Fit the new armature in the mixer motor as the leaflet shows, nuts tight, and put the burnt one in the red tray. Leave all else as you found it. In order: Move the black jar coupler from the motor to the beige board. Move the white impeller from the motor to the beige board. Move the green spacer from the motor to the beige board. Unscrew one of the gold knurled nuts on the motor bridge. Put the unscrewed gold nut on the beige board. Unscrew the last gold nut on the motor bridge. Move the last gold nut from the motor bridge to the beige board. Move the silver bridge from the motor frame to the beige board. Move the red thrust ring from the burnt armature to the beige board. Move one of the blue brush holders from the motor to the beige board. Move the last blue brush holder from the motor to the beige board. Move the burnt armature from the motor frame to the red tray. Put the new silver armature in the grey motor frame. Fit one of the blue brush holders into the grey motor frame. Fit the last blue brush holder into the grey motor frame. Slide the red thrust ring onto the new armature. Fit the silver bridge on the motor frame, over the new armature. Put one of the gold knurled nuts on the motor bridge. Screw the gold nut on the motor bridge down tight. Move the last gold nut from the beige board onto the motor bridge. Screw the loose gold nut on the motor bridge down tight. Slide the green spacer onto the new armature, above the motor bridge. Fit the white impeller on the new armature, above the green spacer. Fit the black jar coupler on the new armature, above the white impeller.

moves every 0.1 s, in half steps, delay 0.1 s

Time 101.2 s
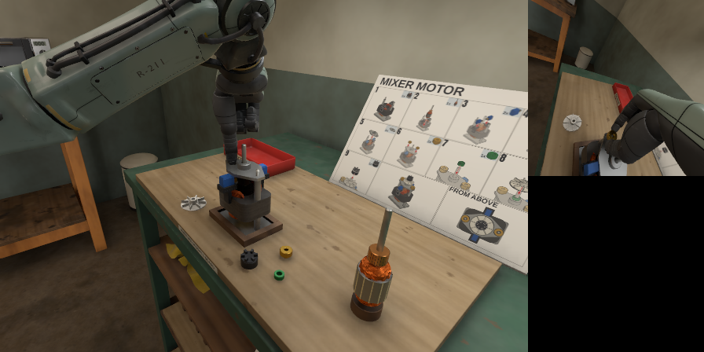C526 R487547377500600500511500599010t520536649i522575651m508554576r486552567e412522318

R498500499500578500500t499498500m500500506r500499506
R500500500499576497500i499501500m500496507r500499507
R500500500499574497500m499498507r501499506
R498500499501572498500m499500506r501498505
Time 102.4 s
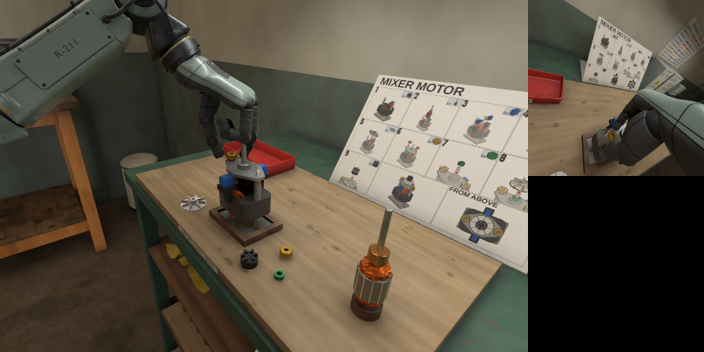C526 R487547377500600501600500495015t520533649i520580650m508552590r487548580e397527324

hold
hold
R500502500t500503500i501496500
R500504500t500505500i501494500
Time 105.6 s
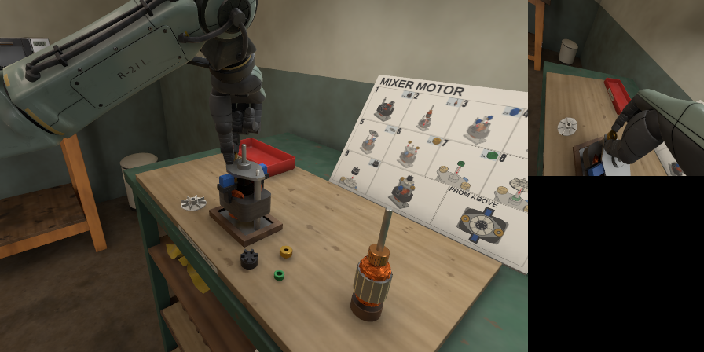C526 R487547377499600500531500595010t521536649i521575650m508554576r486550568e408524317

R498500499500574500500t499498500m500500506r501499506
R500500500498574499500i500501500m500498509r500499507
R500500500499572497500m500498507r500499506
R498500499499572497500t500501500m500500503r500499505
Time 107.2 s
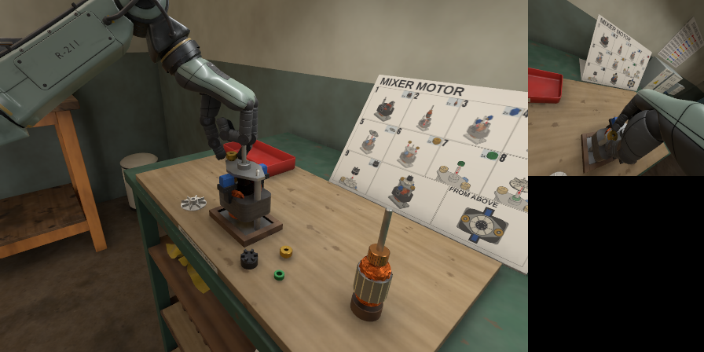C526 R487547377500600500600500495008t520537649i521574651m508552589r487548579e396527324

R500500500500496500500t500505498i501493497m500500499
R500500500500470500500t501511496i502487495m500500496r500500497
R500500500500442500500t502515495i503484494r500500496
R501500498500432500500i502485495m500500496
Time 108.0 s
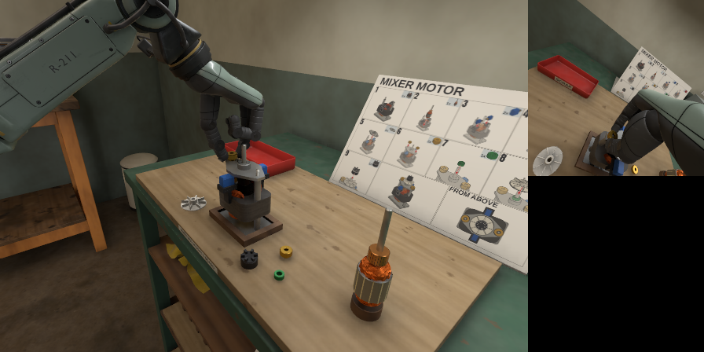C526 R487548377500600499579500562005t521539648i521572650m508553582r487548573e399528317

R500500500502426501500m500500496r500501497
R500500500499424502500
R500498500499424502500m500501497r500501497
R500498500501424503500
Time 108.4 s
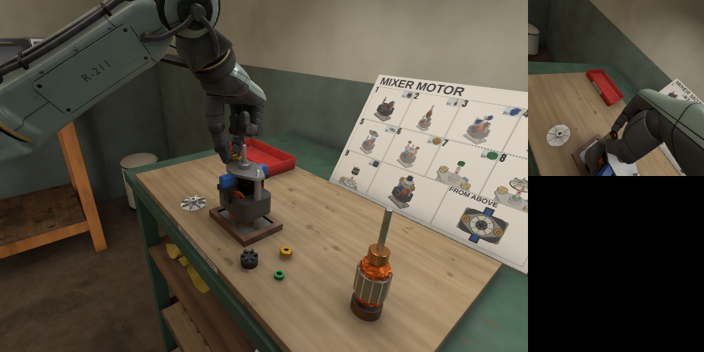C526 R487548377501600499531500595005t521539648i521572650m509553577r487549570e410523317

R500498500501428503500
R500498500500450500500r500502499
hold
R500498500499498502500
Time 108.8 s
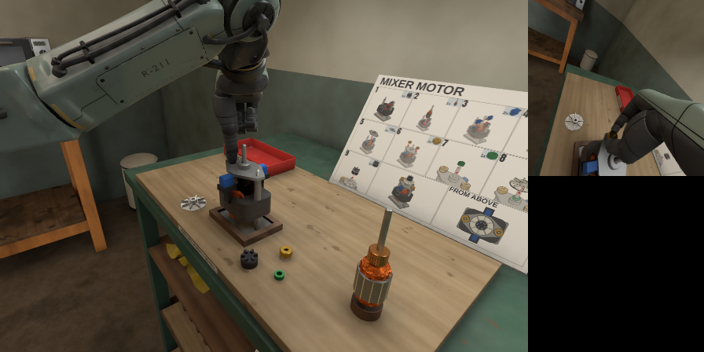C526 R487548378501600500488500599005t521539648i521572650m509554576r486551568e419518319

hold
R500498500500500500500t499512497i502487496
R500498500500498500500t500505499i501494499
R500498500500494500500t500499500i500501500
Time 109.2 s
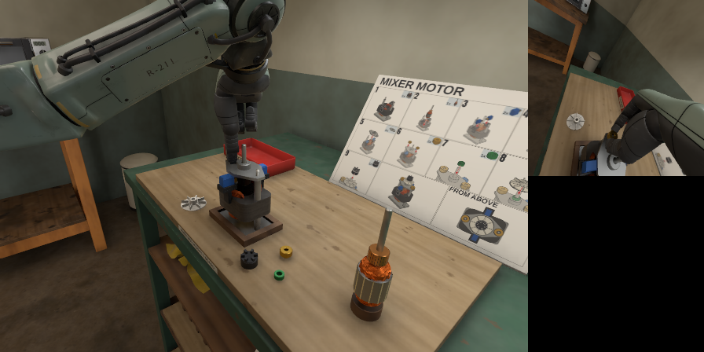C526 R487547378500600500487500599005t521539648i521572650m509554576r486552567e420518320

hold
hold
R500500500500520500500t500499500i500500499
R500500500500552500500t500498500i500502500
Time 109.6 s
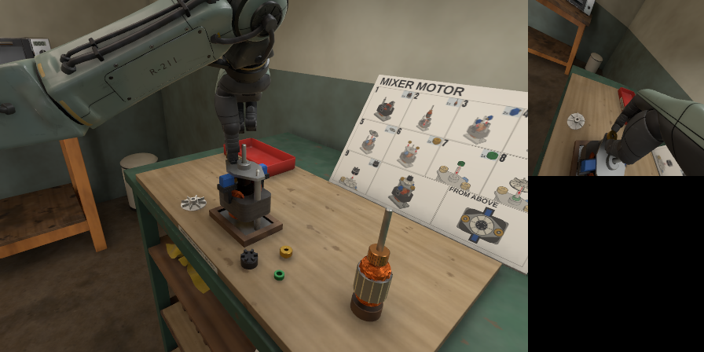C526 R487547378500600500487500599008t521537648i521574650m509554576r486552567e419518319

R499498497500572500500t500497500i500503500
R497498497500578500500i499503500
R498500499500578500500i499503500m500500502r500499502
R500500500498576499500t499500500m500499503r500498506
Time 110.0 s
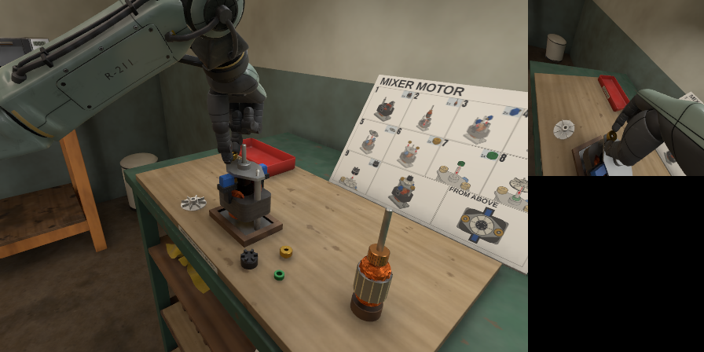C526 R487547377499600500541500591012t521534648i521577650m509554576r486552567e406525317

R500500500499574497500t499500500m500499508r500499506
R498500499499572497500m500499505r500499507
R498500499498572499500t499499500m500498506r500499506
R498500499500572500500m499500507r500498505
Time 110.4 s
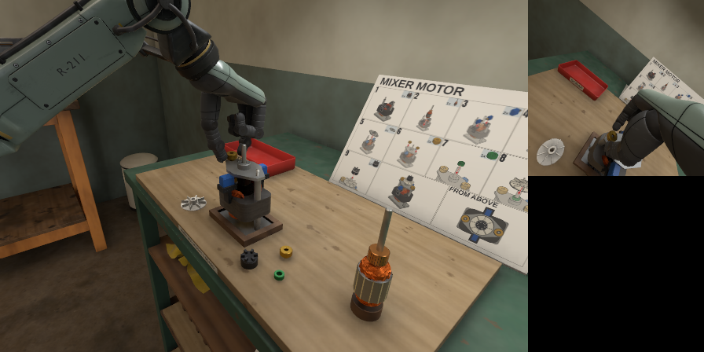C526 R487547377499600500584500555013t520534648i520579650m509552582r487550575e397528318

R498500499499572497500r500499503
R500500500498572499500
R500500500498562499500
R500500500498532499500
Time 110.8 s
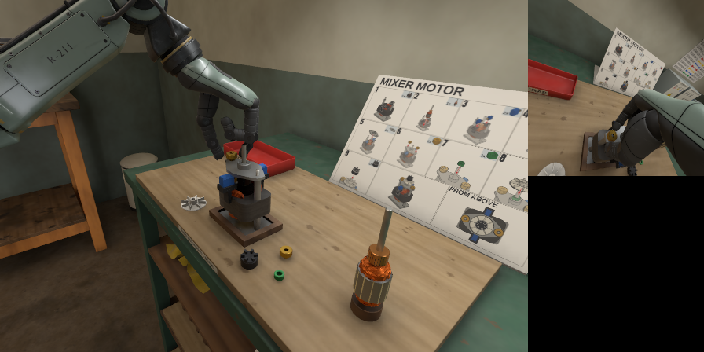C526 R487547377500600501600500504013t519533648i520579650m508552589r487548579e396527323

R500500500498508499500
hold
hold
R499502502t500502500i500498500
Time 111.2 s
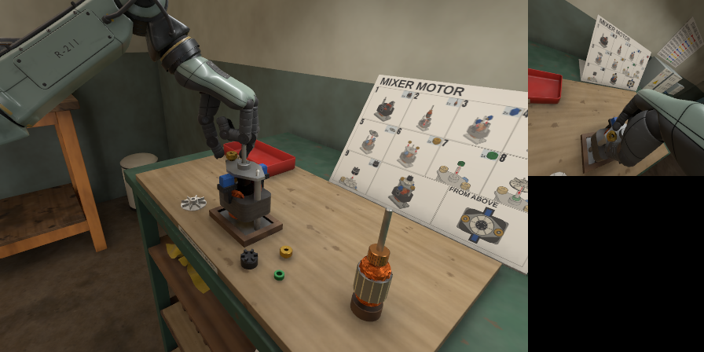C526 R487547377500600500600500495013t519533648i520579650m508552589r487548579e396527324

R499504502t500504500i500496500
hold
Rt500503500i501495500
Rt500503500i501495500
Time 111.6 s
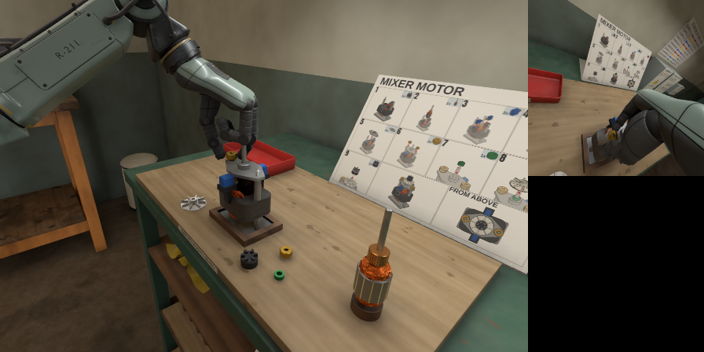C526 R486547377500600500600500495008t520537648i521575650m508552589r487548579e396527324

R500500500500496500500i500499500
R500500500500470500500t500501500i500497499
R500500500500442500500t501506498i501492497m500500498r500500498
R501500498500430500500t501511497i502486496m500500496r500500496
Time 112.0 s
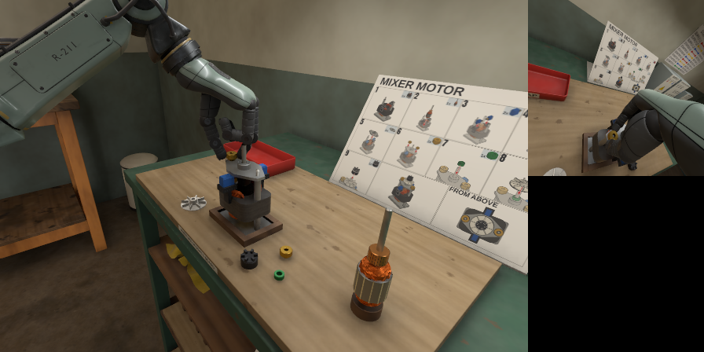C526 R487547377500600499598500518006t520538648i521573650m508552589r487548579e396528321

R501500498502430501500t501513496i503485495
R500500500502430501500m500500496r500500496
R500500500502428501500t500513496m500500496r500500497
R500498500502426501500m500500496r500500497
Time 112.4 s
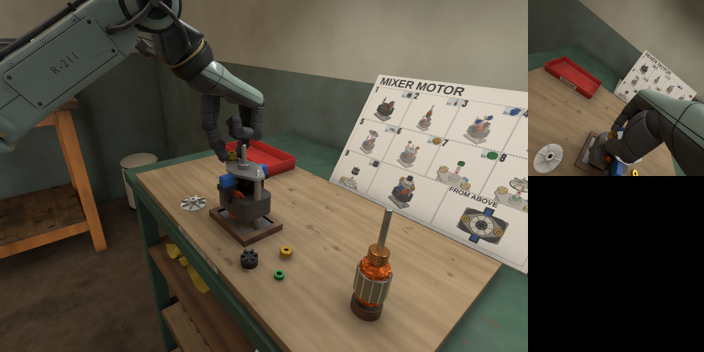C526 R487548377500600500574500567004t520539648i522572650m508553583r487549574e399528317

R500498500502426501500m500500496r500501497
R500500500500424500500
R500500500499422502500i501486496m500500496r500501497
R502498501501424503500
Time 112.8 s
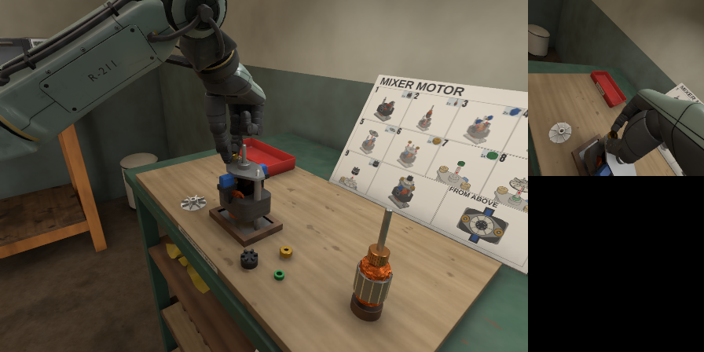C526 R487548377501600499524500597004t520539648i522572650m508553579r487550571e410523317

R502498501501428503500m500501497r500501497
R500498500499450502500
R500500500500480500500
Rr500501499
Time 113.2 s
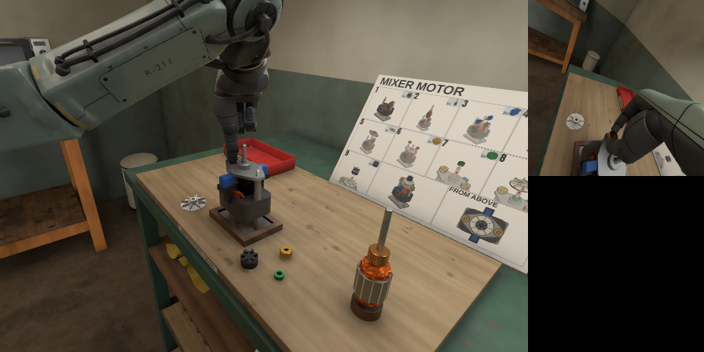C526 R487547378501600500487500599005t520539648i521572650m508554576r486551568e419518320

hold
Rt500512497i502488496
R502500501499498502500t500505499i501494499
R500498500499494502500t500499500i500501500r500499500
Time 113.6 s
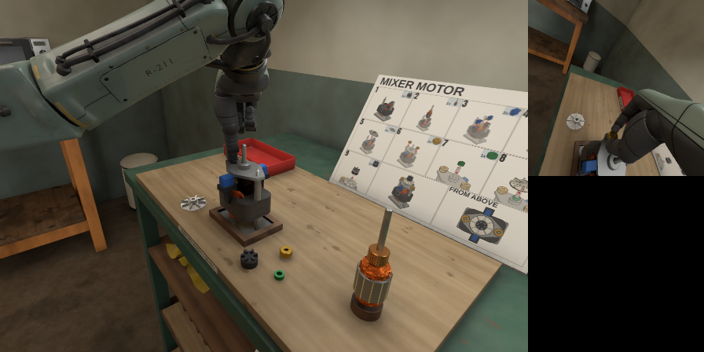C526 R487547378500600500487500599005t520538648i521572650m508554576r486551567e420518320

hold
hold
R500500500500520500500t500499500i500501500
R500500500500552500500t500498500i500502500
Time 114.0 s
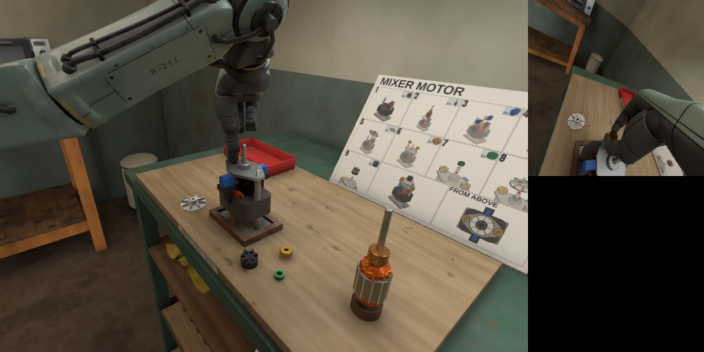C526 R487547378500600500491500600008t520537648i521574650m508554576r486550567e419518319

R499498497500572500500t500496500i499504500
R499498497501578498500
R498500499499580497500t500498500i499503500m500500502r500499503
R498500499498576499500r500499506
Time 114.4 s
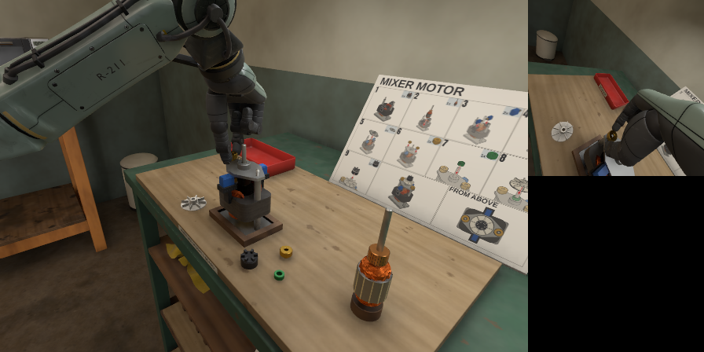C526 R487547377500600500548500588014t520533648i520578650m508554577r487550568e405525317

R500500500500572500500m500499508r500497507
R500500500501572498500m500499505r500499507
R498500499499572497500m500497506r500500506
R498498499499572497500m500498505r500501505
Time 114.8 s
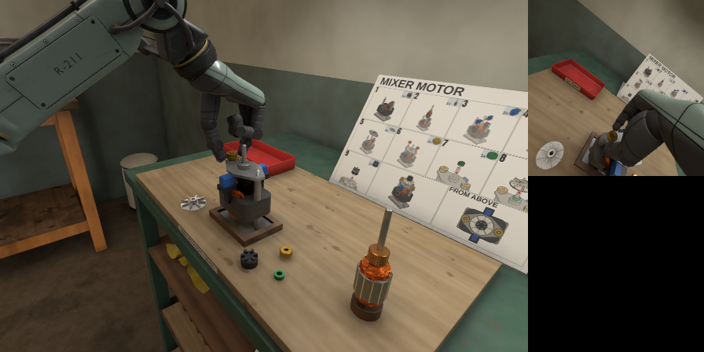C526 R487547377499600500587500549013t520533648i520579650m508552583r487548577e397528318

R500498500498572499500m500499504r500500503
R500500500498574499500
R499500502498562499500m500501502
R499500502498532499500
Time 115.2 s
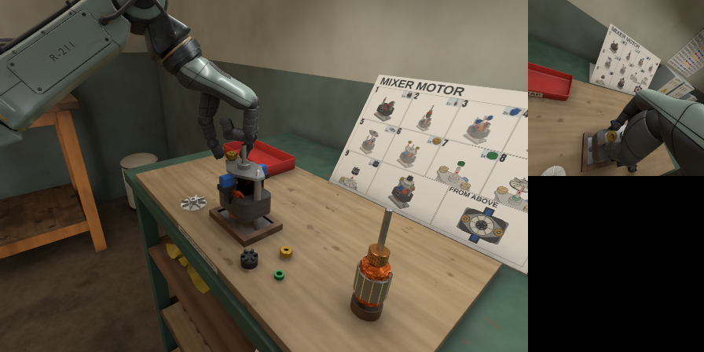C526 R486547377500600501600500499013t520533648i520579650m508551587r487548580e396527323

Rm500501502
Rm500501501
R500498500500500500500m500501501
R500500500
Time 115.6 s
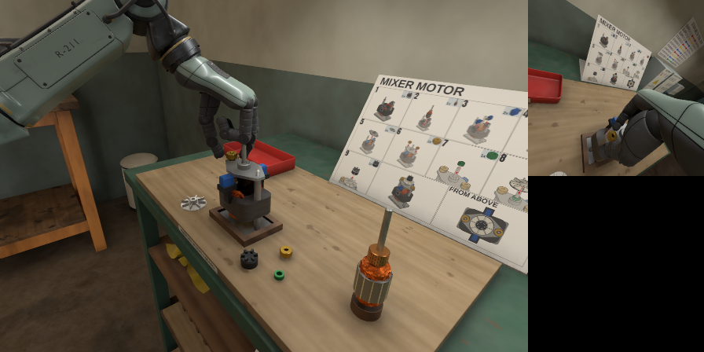C526 R487547377500600500600500495014t520533648i520579650m508552589r487548580e397527324

Rt500502501i501496500
R500502500t500504501i501494500
R500502500i501494500
Rt499506500i500494500
Rt499506499i500499499
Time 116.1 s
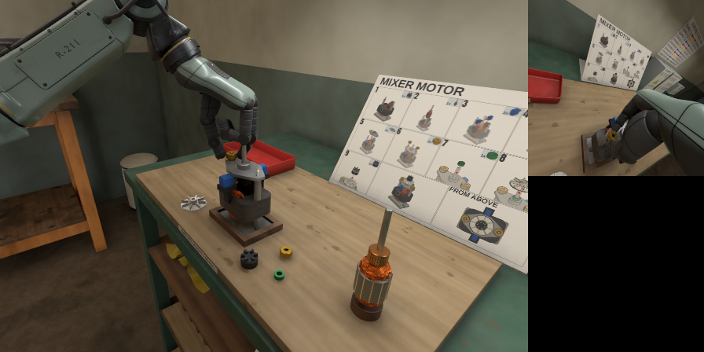C526 R487547377500600500600500495008t520537649i521574651m508552589r487548580e396527324

Rt499502499i500496499
R498502499500488500500t501507497i502491497m500500499r500500499
R501502498500460500500t501511496i502486496m500499496r500500496
R501500498500438500500t501512497i502486496
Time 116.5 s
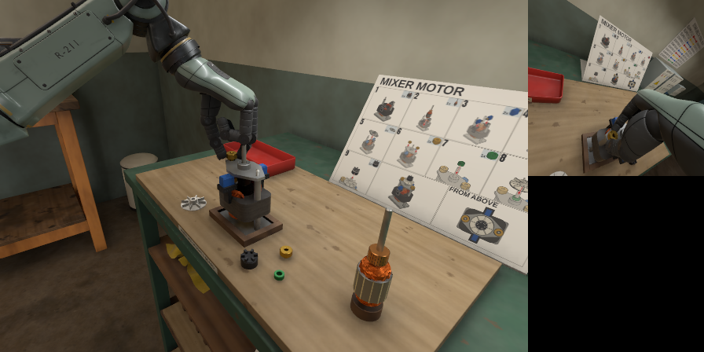C526 R486547377500600500600500503005t520539648i521573650m508552589r487548579e396528322

R500500500500430500500t501513497i502485496m500500496r500500496
R500500500502430501500t501514496i503484495m500500496r500500497
R500500500502430501500t501515496i503483495m500500496r500500497
R502500501500428500500i503483494m500500496r500501497
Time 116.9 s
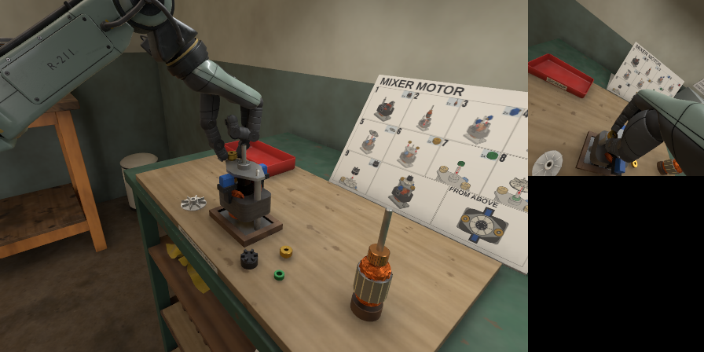C526 R487547377500600500585500553004t520539648i521573651m508552583r487548574e398528317

R502500501502426501500m500500496r500501497
R500500500501426503500
R500500500499424502500m500500497r500501497
R500500500502422501500
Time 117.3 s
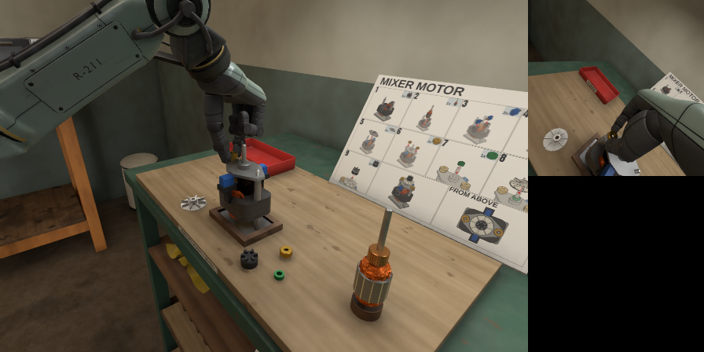C526 R487547377501600499542500591004t520539649i521572650m508552579r487549571e408524317

R500500500501424503500m500501498r500501498
R500500500499432502500
R500500500499460502500m500502499r500502499
hold
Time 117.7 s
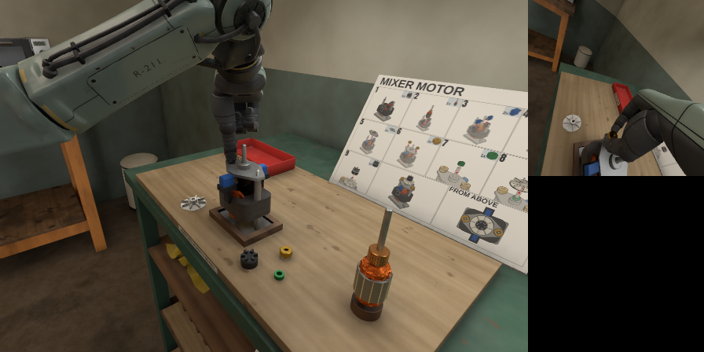C526 R487547378501600500490500599004t521539649i521572650m508553577r487551568e419518320

Rt500513496i502487496m500501499
R500500500500500500500t499508498i501491498r500500499
Rt499507498i501493498
Rt500505498i501494498r500499500
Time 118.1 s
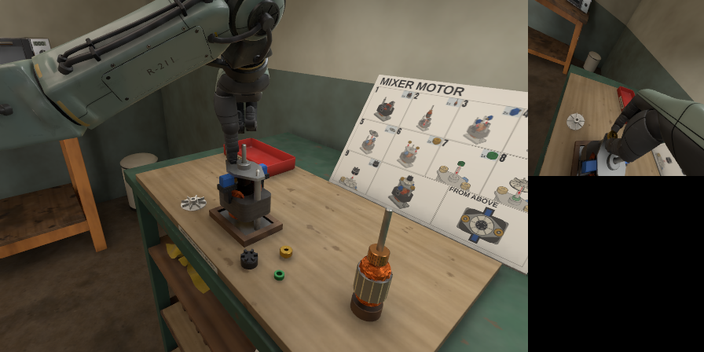C526 R487547378500600500487500599006t520539649i521572651m508554576r487552567e420518320

R500500500500498500500t500502499i501498499r500500501
R500500500500494500500t500501500i500499500
Rt500500501i500501500
R500498500500502500500t500499500
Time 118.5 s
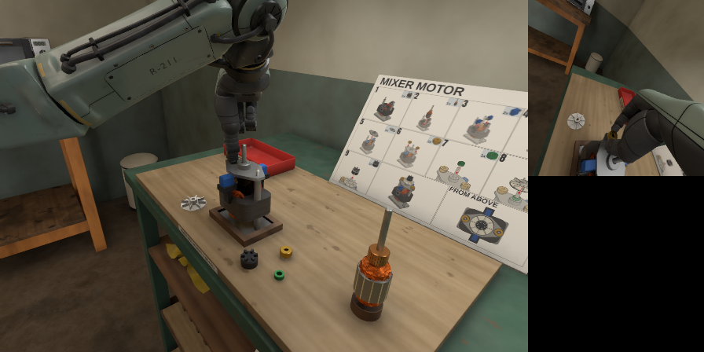C526 R487547378500600500485500599008t521537649i521574651m508554576r487552568e420517320

R500498500500530500500i500501500
R500500500500560500500t500497499i500503499
R499500497500574500500t500494499i499506499m500498503r500499503
R499498497501578498500t499494500m500499505r500497507
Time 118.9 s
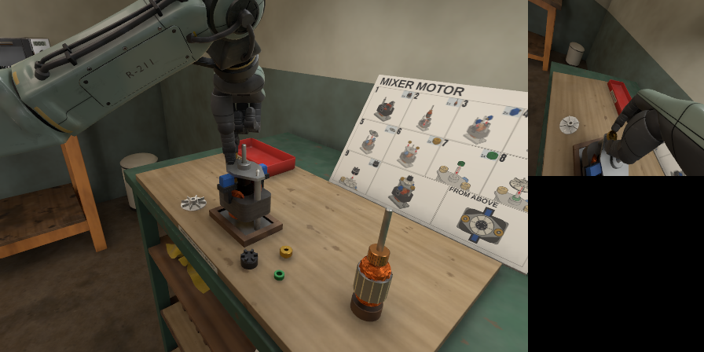C526 R487547377499600500523500597012t520534648i521577650m508554576r487552569e412523318

R498498499501578498500t499498500i499503500m500498509r500497508
R498500499500576500500m500499506r500498507
R500500500500574500500t500502500m500500503r500500505
R500500500499572497500i500499500m499500503r500500503
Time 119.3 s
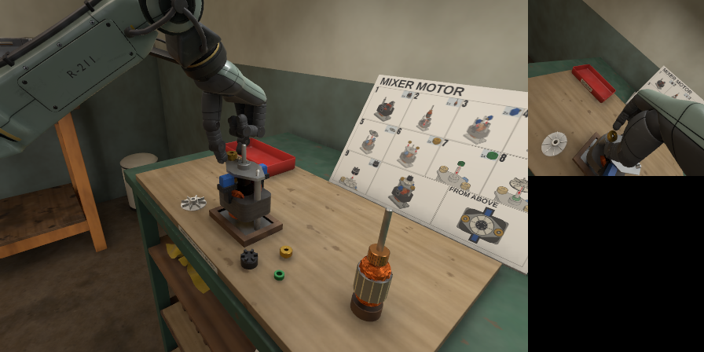C526 R487547377499600501573500568015t520532648i520580650m509552584r487548578e400527317

R498500499499572497500
R497500501498572499500
R499498502498572499500m500500503
R500498500498572499500
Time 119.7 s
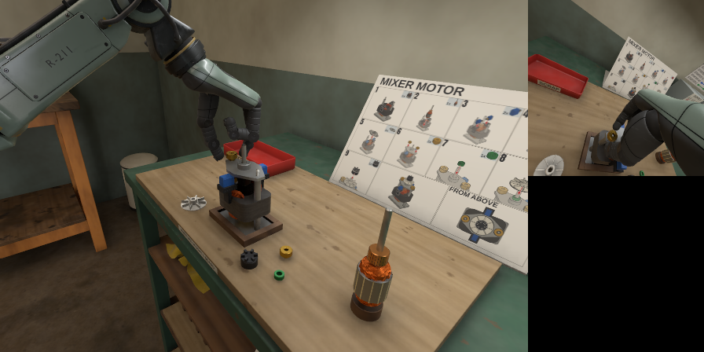C526 R486547377499600501598500519014t520533649i520580650m508551587r487548579e396528321

R500500500498552499500m500501502
R500500500498524499500m500501501
Rm500501501
hold
